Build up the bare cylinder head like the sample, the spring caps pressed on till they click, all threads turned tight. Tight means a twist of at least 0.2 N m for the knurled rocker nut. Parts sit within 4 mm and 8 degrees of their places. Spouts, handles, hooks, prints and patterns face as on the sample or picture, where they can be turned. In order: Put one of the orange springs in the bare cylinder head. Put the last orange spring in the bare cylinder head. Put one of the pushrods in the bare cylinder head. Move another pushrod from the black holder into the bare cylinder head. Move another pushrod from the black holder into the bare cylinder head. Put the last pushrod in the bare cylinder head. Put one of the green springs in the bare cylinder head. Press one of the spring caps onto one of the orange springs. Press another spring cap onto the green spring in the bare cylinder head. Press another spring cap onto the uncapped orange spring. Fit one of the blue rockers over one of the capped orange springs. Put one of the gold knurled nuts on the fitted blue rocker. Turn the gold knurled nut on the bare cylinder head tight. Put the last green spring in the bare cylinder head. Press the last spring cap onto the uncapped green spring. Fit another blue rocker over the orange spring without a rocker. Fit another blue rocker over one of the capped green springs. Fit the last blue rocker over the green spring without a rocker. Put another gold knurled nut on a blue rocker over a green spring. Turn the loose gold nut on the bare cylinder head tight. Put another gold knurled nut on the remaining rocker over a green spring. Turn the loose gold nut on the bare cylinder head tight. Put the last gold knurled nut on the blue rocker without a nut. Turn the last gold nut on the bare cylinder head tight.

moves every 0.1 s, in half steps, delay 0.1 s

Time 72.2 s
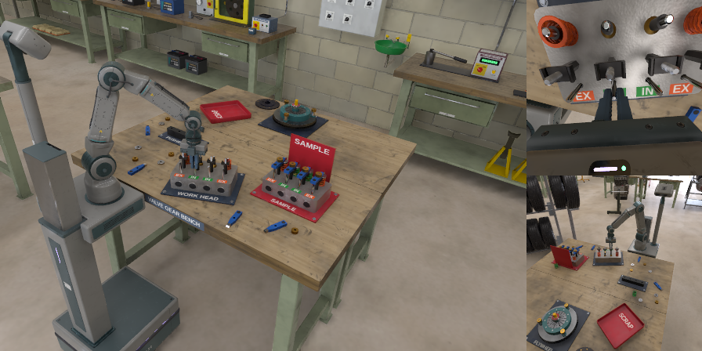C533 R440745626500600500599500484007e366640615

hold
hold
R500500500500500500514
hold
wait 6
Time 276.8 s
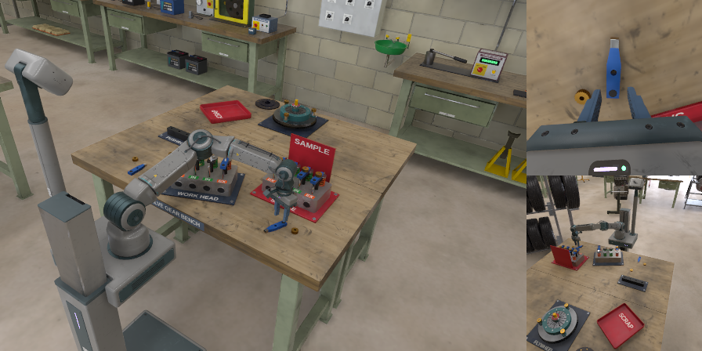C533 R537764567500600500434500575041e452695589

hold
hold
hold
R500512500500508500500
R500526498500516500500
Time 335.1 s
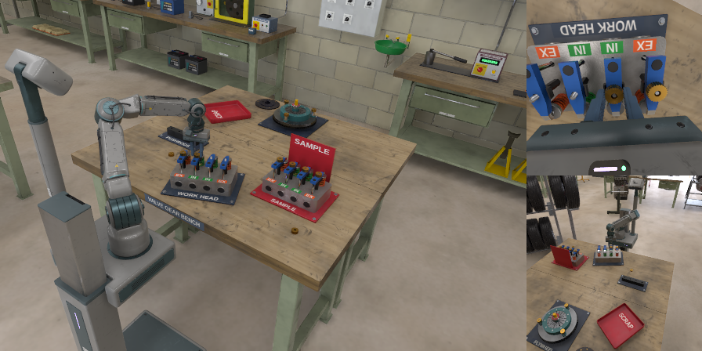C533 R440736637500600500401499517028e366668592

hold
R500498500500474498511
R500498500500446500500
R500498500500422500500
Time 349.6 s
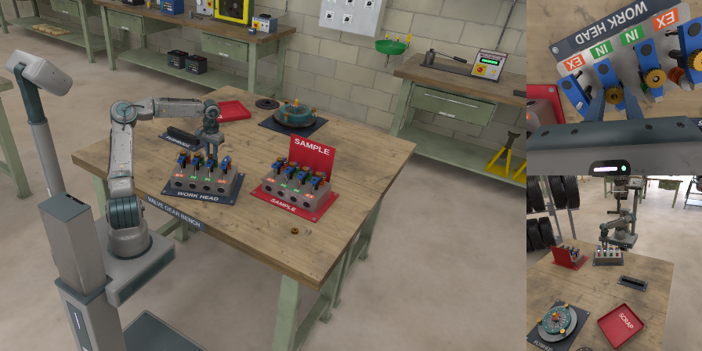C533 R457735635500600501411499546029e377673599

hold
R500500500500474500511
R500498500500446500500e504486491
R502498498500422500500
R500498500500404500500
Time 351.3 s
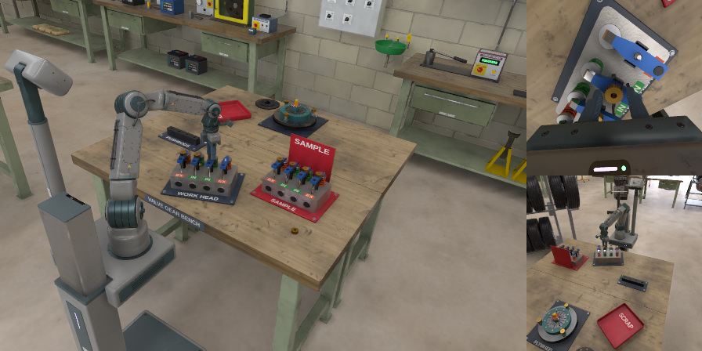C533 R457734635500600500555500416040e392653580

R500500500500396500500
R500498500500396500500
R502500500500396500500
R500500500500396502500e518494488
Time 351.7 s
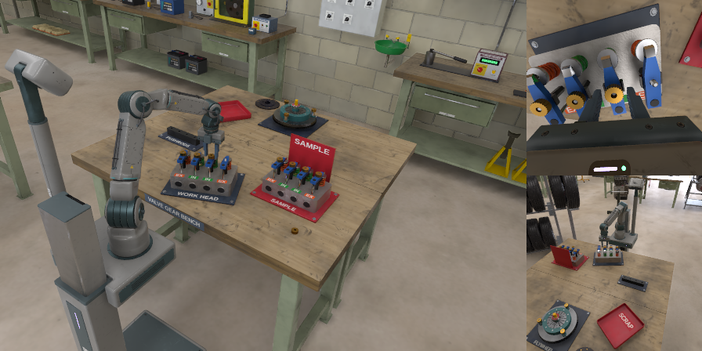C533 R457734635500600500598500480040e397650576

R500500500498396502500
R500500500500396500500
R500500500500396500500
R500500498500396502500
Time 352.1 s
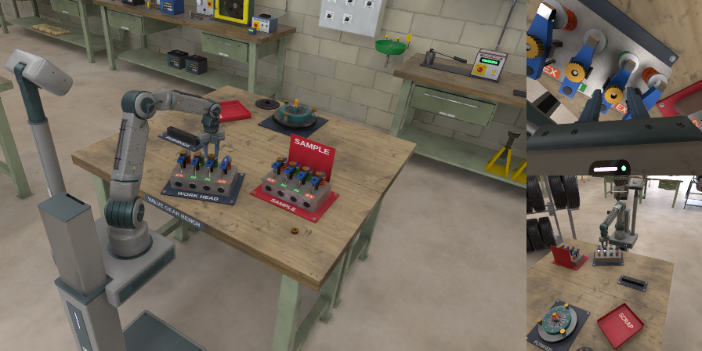C533 R457734635500600500583500555040e401649573

R500502500500396502500
R500502500500400500500e511498492
R500502500500414500500
R498502500500440502486
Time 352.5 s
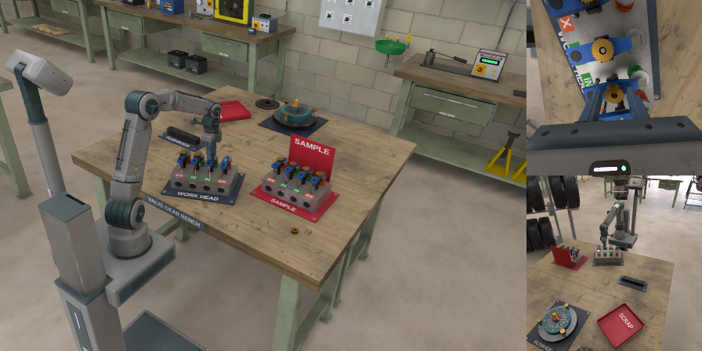C533 R457734635500600500522500598040e405648570

R502500500500490500500
R502500500500540500500
R502500500500576498500
R502500500500596498500
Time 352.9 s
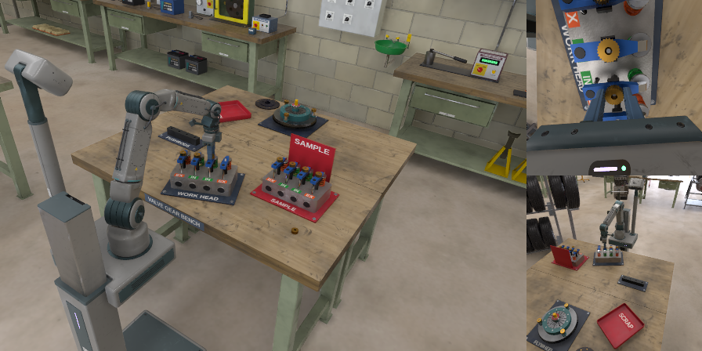C533 R457735635500600500526500597029e405648570

R502500500500604498500e478504514
R502500500500606498500
R502500500500606498500
R502500498500604498500
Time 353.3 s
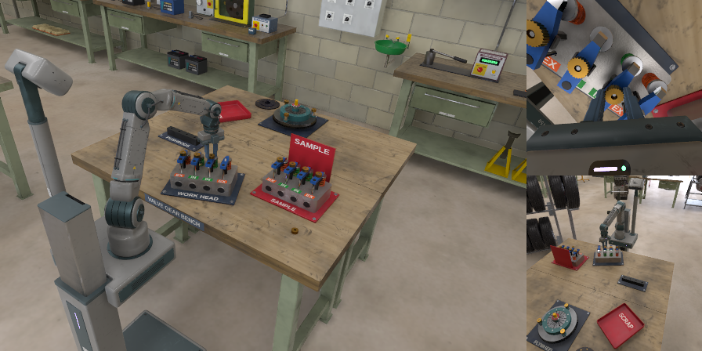C533 R457735635500600500586500550029e402649572

R502500498500604498500e477508517
R500500498500606498500
R500500498499606496500
R500500498498604498500
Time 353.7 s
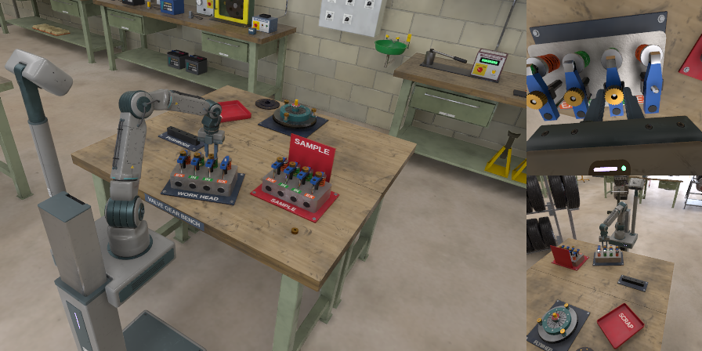C533 R457735635499600500596501473029e398650576

R500500498498604498500e474514523
R500500498498604498500
R500500498500606498500
R500500498500606498500e472520526
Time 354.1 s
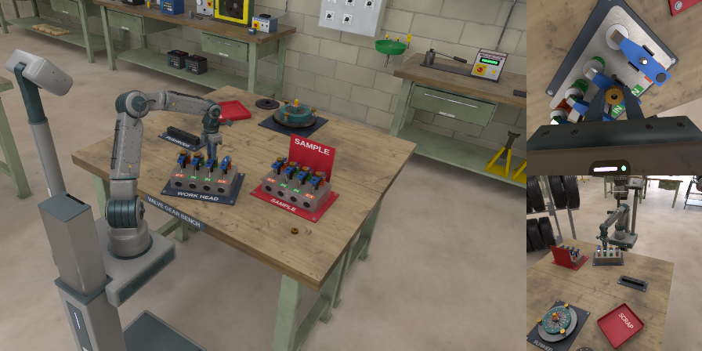C533 R457735635499600500549501413029e393653580

R500500498498604498500
R500498498498604498500
R500498498498604498500
R500498500498604498500e473528531
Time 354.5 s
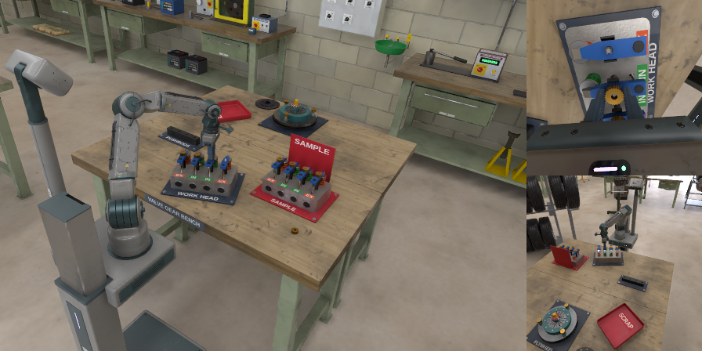C533 R457735635500600500472500404029e387657585

R500498500500606498500
R500498500500606498500
R500498500500604500500e477534531
R500498500500604498500
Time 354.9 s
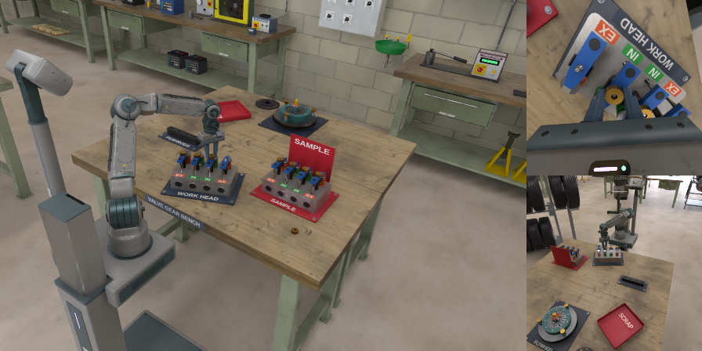C533 R457735635500600500412500453029e382663591

R500498500500604498500
R500498500500604498500
R502498500500606498500e483538530
R502498500500602498500
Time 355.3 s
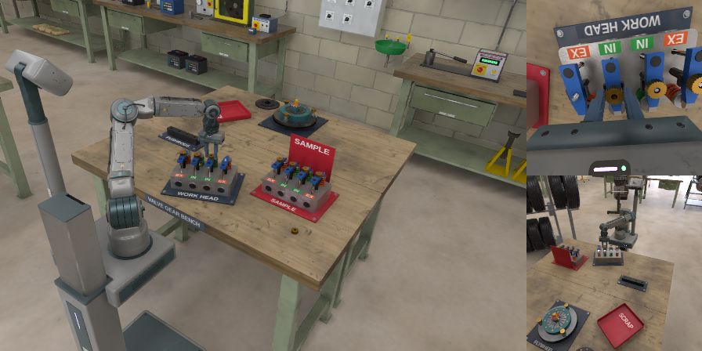C533 R457735635499600500404499529029e378670597

R502498500500586498500
R502498500500566498500
R502498500500536498500
R502498500500512498500
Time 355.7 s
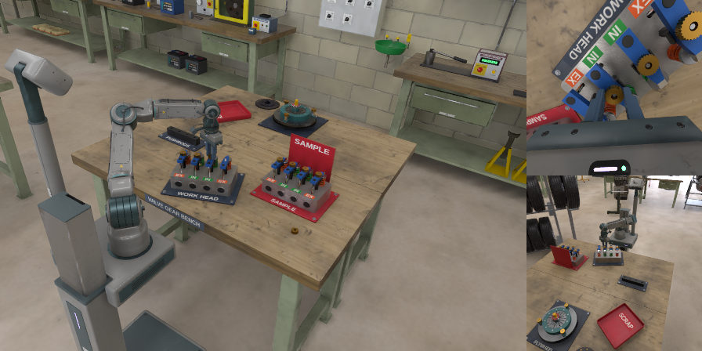C533 R457735635499600500436499577029e376677602

hold
hold
R502498500500474498510e502496498
R502496500500446500500
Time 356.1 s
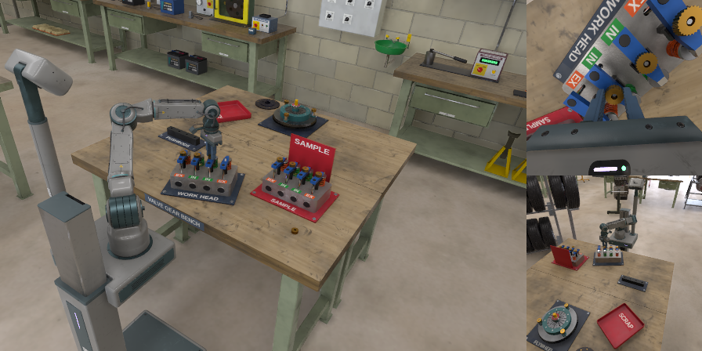C533 R457735635500600500436499577032e375677602

R500498500500420500500
R500498500500404500500e510468478
R500498498500398500500
R500498500500396500500
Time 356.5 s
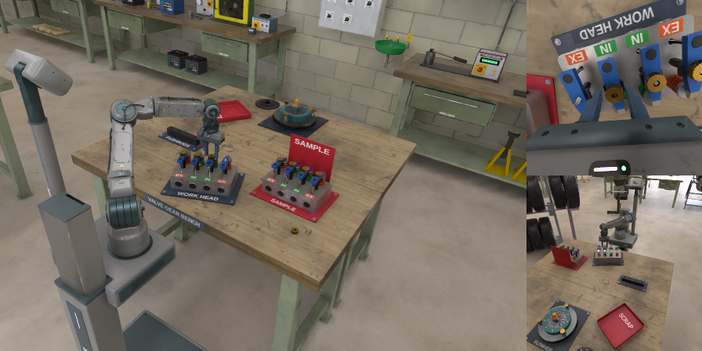C533 R457734635500600500403500525039e377672599

R500498500500396500500e517468472
R500498500500396500500
R500500500498396502500
R500500498500396502500
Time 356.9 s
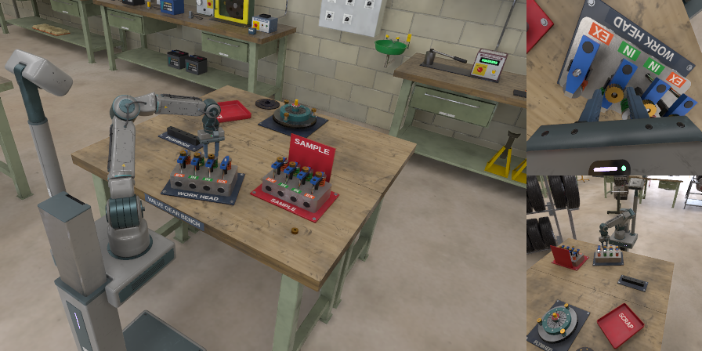C533 R457734635500600500414500449039e381664592

R500500500500396502500e520472474
R500498500500396500500
R500500500500396500500
R502500498500398502500e524480475
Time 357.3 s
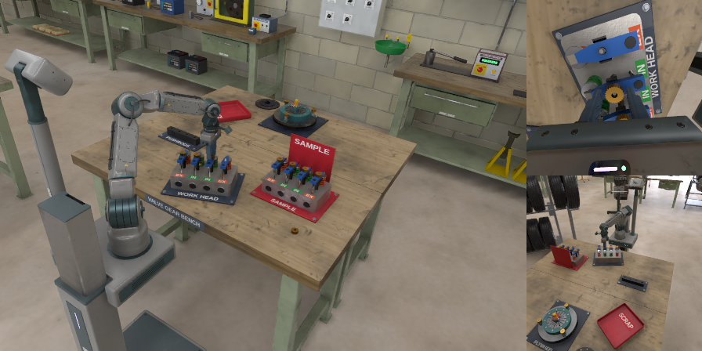C533 R457734635500600500476500403039e386658586

R500500500500398502500
R498500502500396500500
R500500500500396500500
R502500498500396502500e521488482
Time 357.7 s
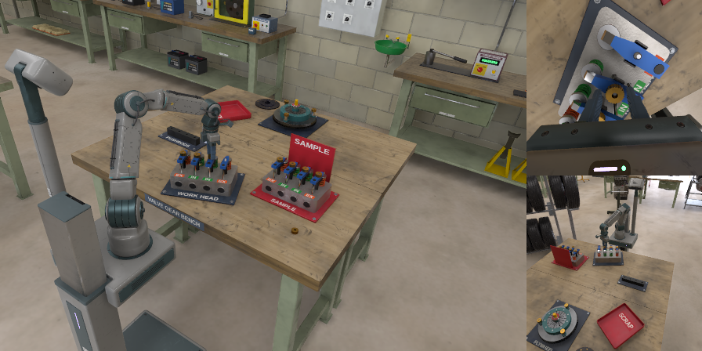C533 R457734635500600500552500414039e391653581

R502500500500396502500
R498500500500396500500
R500498498500396500500
R500498500500396502500
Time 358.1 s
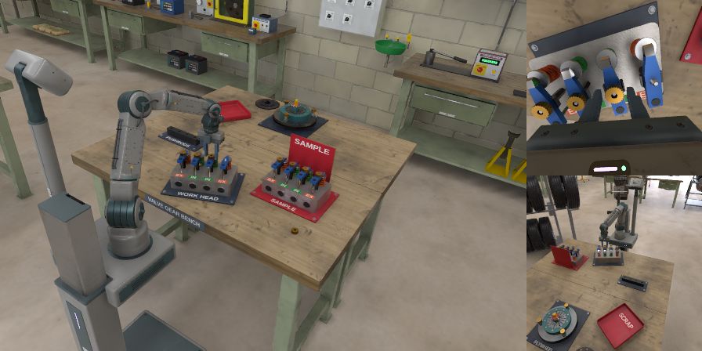C533 R457734635500600500597500476039e396651576

R500502502500396502500e518494488
R500502500500398500500
R500500498500398500500
R500500500500396502500
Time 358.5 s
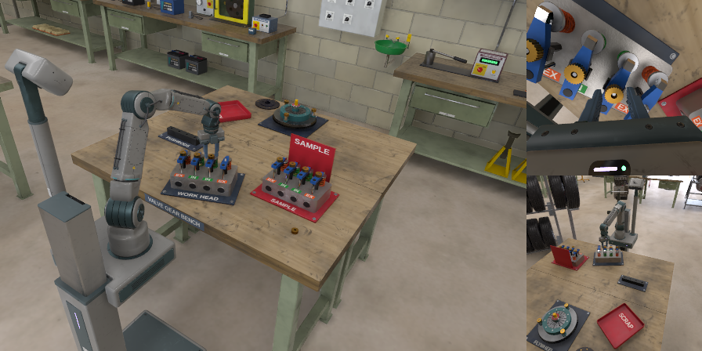C533 R457734635500600500586500552039e401649573

R502502500500396502500
R500502500500400500500e513498492
R498502500500414500500
R498502500500438500487
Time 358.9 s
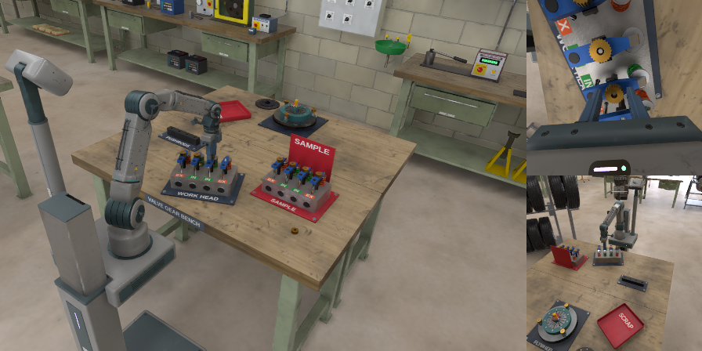C533 R457735635500600500526500596039e405648570

R502502500500490500500
R502500500500540500500
R500500500500576500500
R500500500500596500500
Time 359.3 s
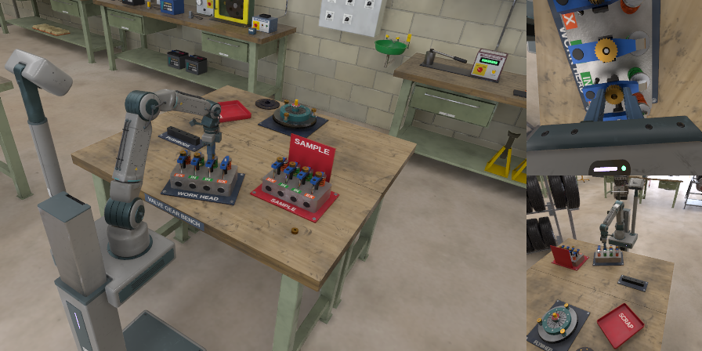C533 R457735635500600500530500595028e405648570

R500500500500604498497e479506516
R500500500500604498500
R500500500500604498500
R500500500500606498500
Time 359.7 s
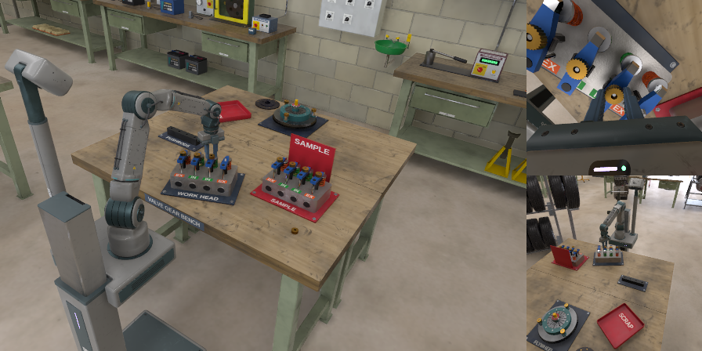C533 R457735635500600500588500547028e402649572

R500500500500606498500e477508519
R500500500500604498500
R500500500500604498500
R500500498500604498500e475512519
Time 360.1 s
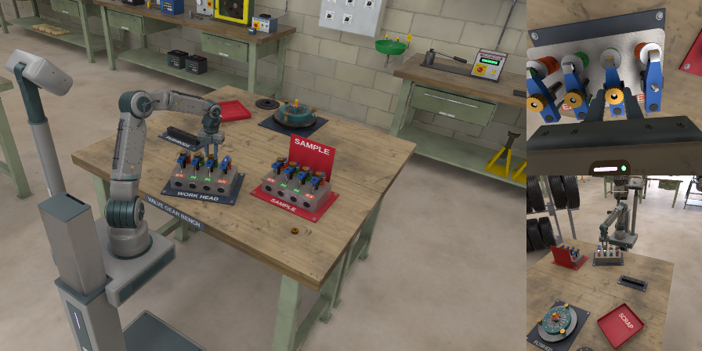C533 R457735635500600500595500470028e397650576

R500500498500606498500
R500500498500600498500
R500500498500576498500
R500500500498550498500
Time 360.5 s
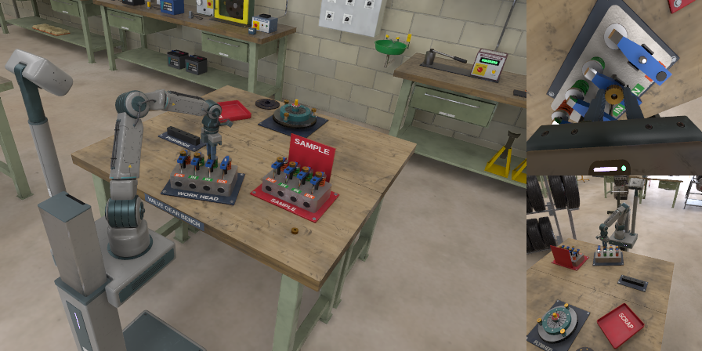C533 R457735635499600501549501413028e393653580

R500500500498536498500e486510515
R500500500500534498500
R500500500500534498500
R500500500498538498500
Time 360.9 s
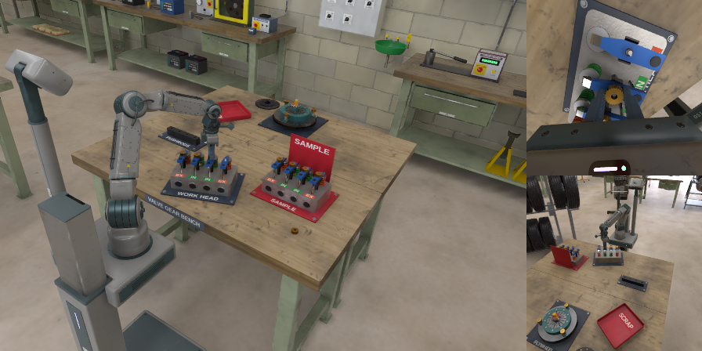C533 R457735635499600501522501402028e390654582

R500500500498564498500
R500500500500590498500e474522525
R500500500500602498500
R500500500498604498500
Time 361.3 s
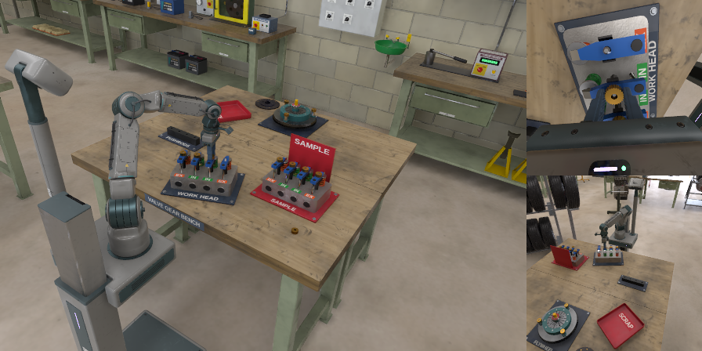C533 R457735635500600501468500405028e387657586

R500500500498604498500
R500500500500606498500e475532531
R500498500500606498500
R500498500500604498500
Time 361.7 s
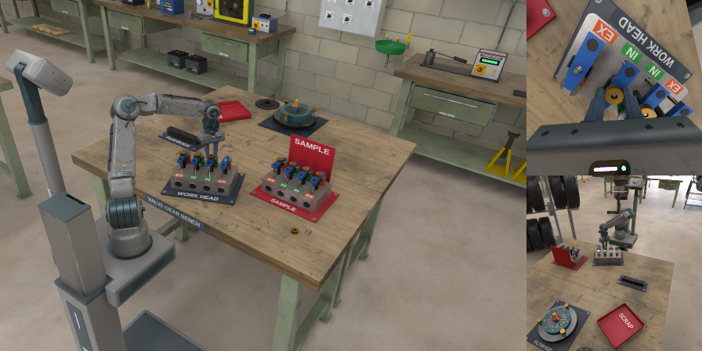C533 R457735635500600500410500457028e382663592

R500498500500604498500e481538530
R502498500500606498500
R502498500500604498500
R502498500500602498500
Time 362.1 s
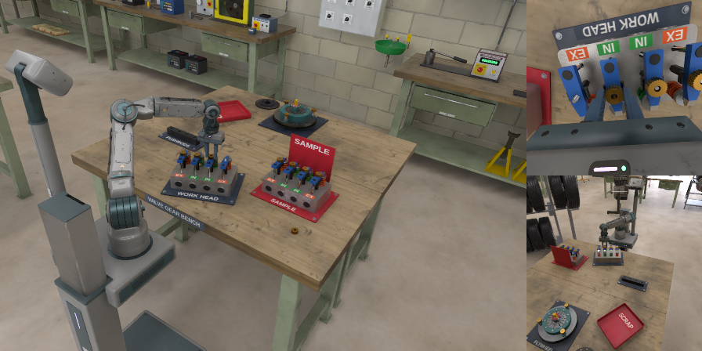C533 R457735635500600500406500534028e377671598

R502498500500586498500e488534525
R502498500500566498500
R502498500500536498500
R502498500500512498500
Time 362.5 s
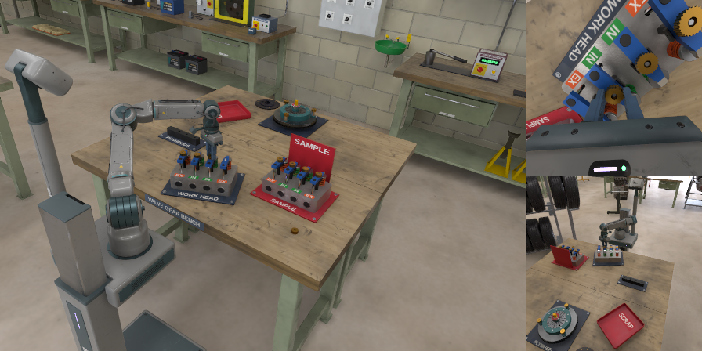C533 R457735635499600500440499580028e375678603

hold
hold
R502498500500474500511
R502496500500444500500
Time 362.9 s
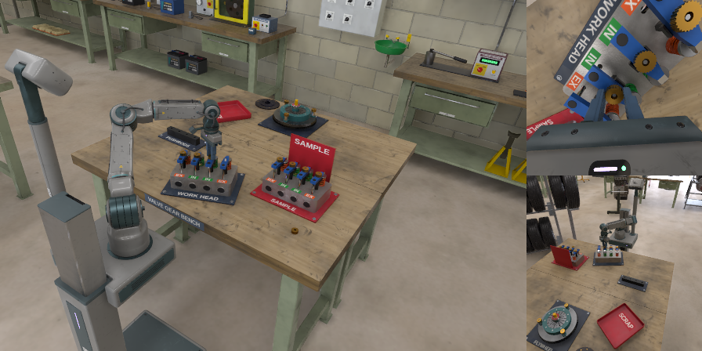C533 R457735635500600500439499580029e375678603

R500496500500420500500
R498498498500404500500e506470478
R500500498500398500500
R500500500500396500500
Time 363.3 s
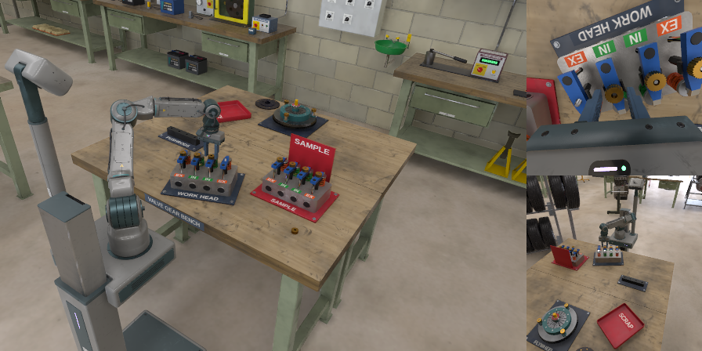C533 R457735635500600500404500528039e377672599

R502498500500396500500
R500498500500396500500e517468472
R500498500500394502500
R500500500500394502500
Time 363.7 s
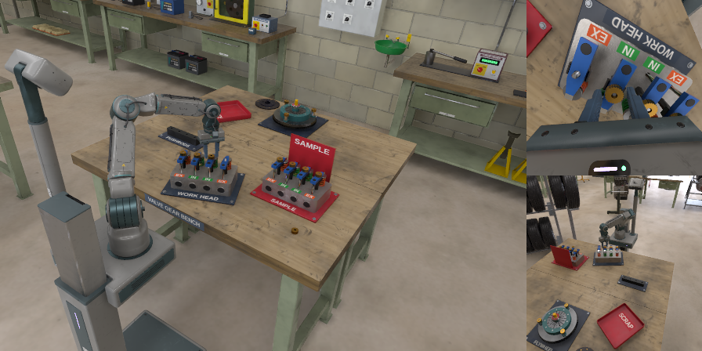C533 R457735635500600500412500452039e381665593

R502500498500396502500e521474474
R500500500500396500500
R498500502500396500500
R500498500500396502500
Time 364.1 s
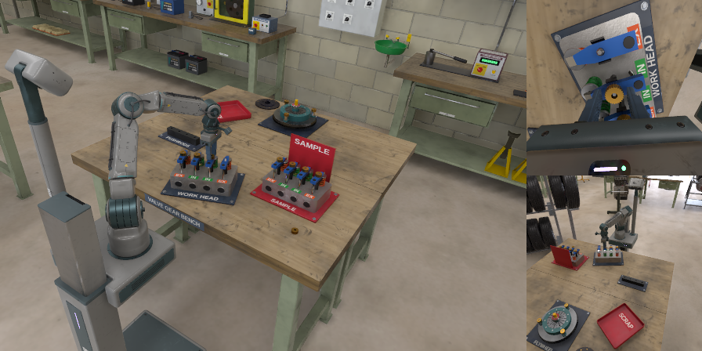C533 R457735635500600500473500404039e386658587

R502498498500396502500e524480477
R500500500500396502500
R498500500500396500500
R500500500500396500500
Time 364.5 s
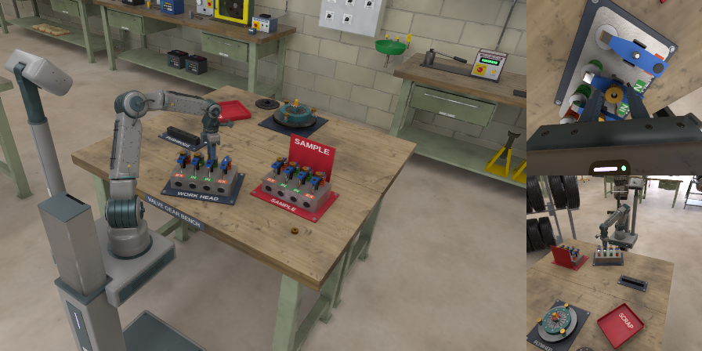C533 R457735635500600500550500413039e391654581

R502500498500396502500e521490482
R500500500500394502500
R500500500500394500500
R500498500500396500500
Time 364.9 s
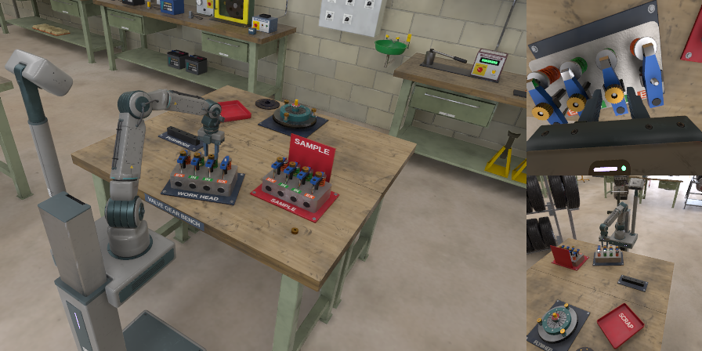C533 R457735635500600500597500475039e396651577

R500500500500396502500
R500502500500396502500e516494489
R502502500500396500500
R500502500500396500500
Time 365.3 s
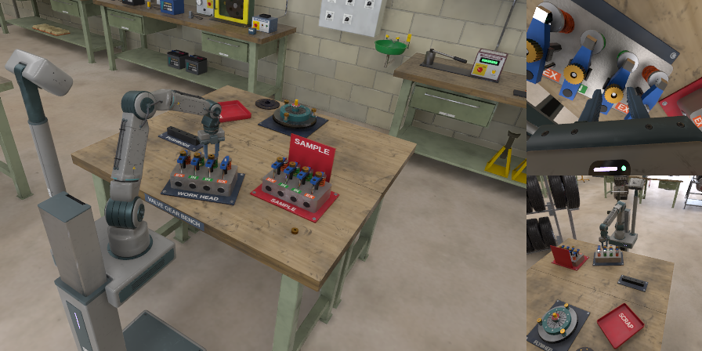C533 R457735635500600500586500551039e401649573

R500502500500396502500
R500502500500398502500
R500500500500414500500
R500500500500438500486e504498497
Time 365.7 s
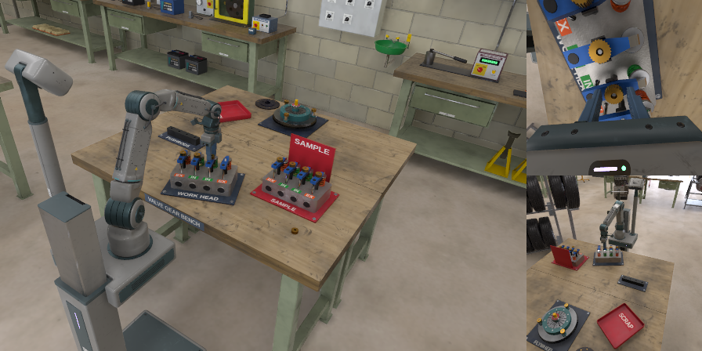C533 R457735635500600500527500596039e405648570

R500502500500488500500
R500502500500540500500
R500502500500578500500
R500502500500598500500
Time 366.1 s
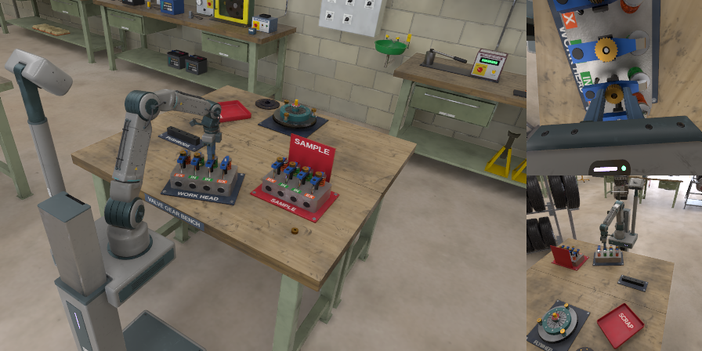C533 R457735635500600500530500595029e405648570

R500502500500604498500
R500502500500606498500e479508516
R500502500500606498500
R500502500500606498500
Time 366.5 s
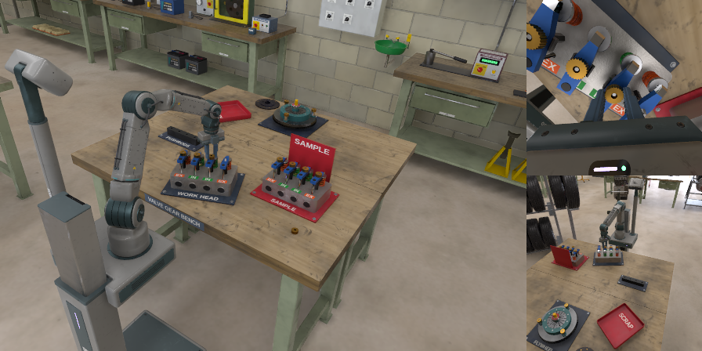C533 R457735635500600500588500547029e402649572

R500502500500606498500
R500502500500606498500e475510521
R500502500500606498500
R500502500500606498500
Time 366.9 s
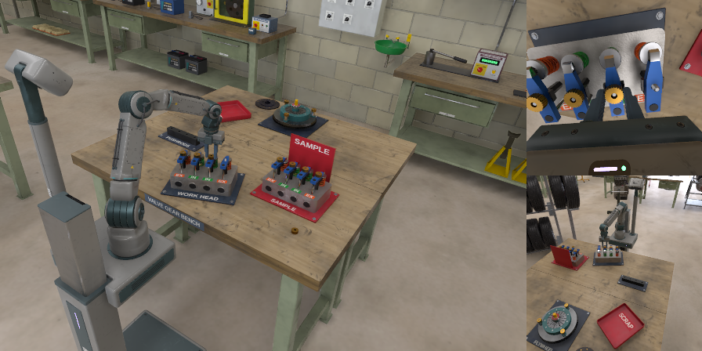C533 R457735635500600500595500470029e397650576

R500502500500606498500
R502502500500606498500e472518526
R502502500498604498500
R502502500498604498500
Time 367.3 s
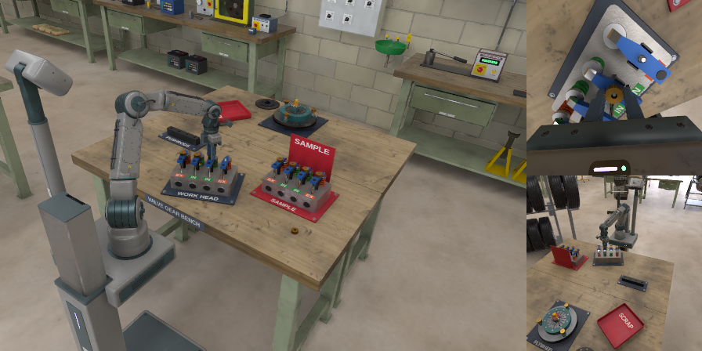C533 R457735635499600501545501411029e392653580

R502502500498606498500
R502500500498606498500e471524530
R502500500498606498500
R502500500498604498500
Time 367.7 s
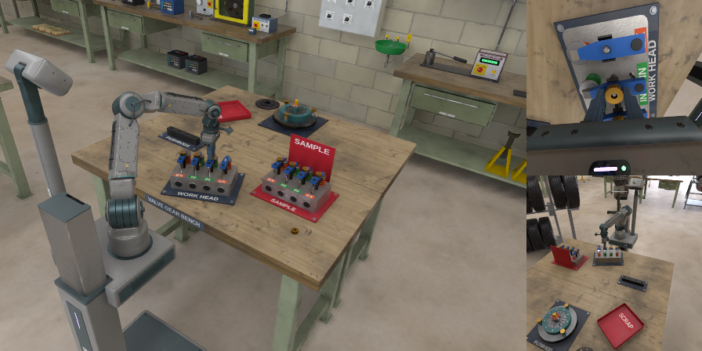C533 R457735635499600500468500405029e387657586

R502500500500604498500e473532531
R502500498500606498500
R502500498498606498500
R502500498498604498500
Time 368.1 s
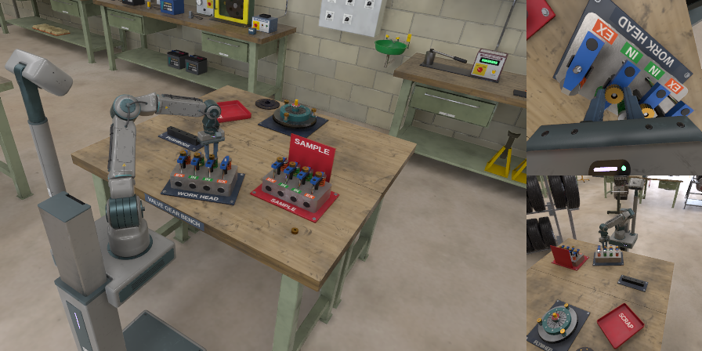C533 R457735635499600500410500457029e381664592

R502500498500604498500e479538530
R502500498500604498500
R502500498498606498500
R502500498498602498500
